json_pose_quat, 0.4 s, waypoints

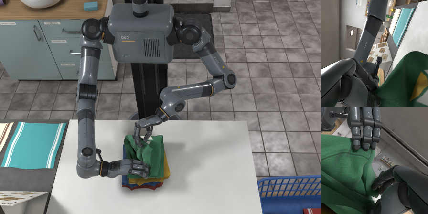R 632 19 91, -3 63 -77, -4 77 63, 34, tips 18 34 124, 27 84 125, 6 85 125, -16 85 121. L 534 22 165, 67 -19 -72, -9 94 -33, 0, tips 15 -37 124, 24 -51 125, 6 -52 126, -13 -48 121. Base. Camera 1189 177 1284, -60 -6 -80, -6 100 -3
{"right": {"position": [0.632, 0.019, 0.091], "rotation": [0.009, 0.025, -0.942, -0.336], "gripper": 0.034, "thumb": [0.018, 0.034, 0.124], "index": [0.027, 0.084, 0.125], "middle": [0.006, 0.085, 0.125], "ring": [-0.016, 0.085, 0.121]}, "left": {"position": [0.534, 0.022, 0.165], "rotation": [0.347, -0.102, 0.922, -0.141], "gripper": 0.000, "thumb": [0.015, -0.037, 0.124], "index": [0.024, -0.051, 0.125], "middle": [0.006, -0.052, 0.126], "ring": [-0.013, -0.048, 0.121]}, "base": [0.000, 0.000, 0.000]}

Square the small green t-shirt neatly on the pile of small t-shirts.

{"right": {"position": [0.633, 0.037, 0.095], "rotation": [0.010, 0.024, -0.941, -0.338], "index": [0.027, 0.085, 0.125]}, "left": {"thumb": [0.023, -0.077, 0.103], "index": [0.022, -0.026, 0.112], "middle": [0.006, -0.038, 0.118]}}
